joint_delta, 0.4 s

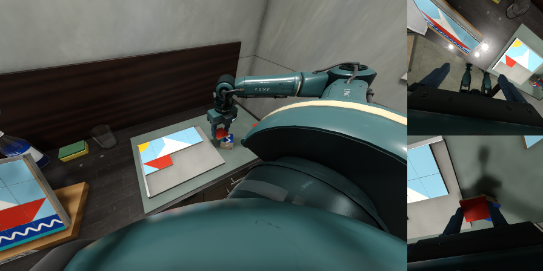R joints 66 90 -77 120 -96 81 48, 337 -406 86, 0 -1 -100, -28 -96 1, 54. L joints 122 27 -94 82 -63 105 -122, 462 122 375, 0 0 -100, 1 -100 0, 110. Torso joints 443. Base. Head -45 46. Camera 87 -57 502, 49 -49 -72, -70 -71 0

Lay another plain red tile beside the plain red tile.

R500307517512448565697490 B500500500
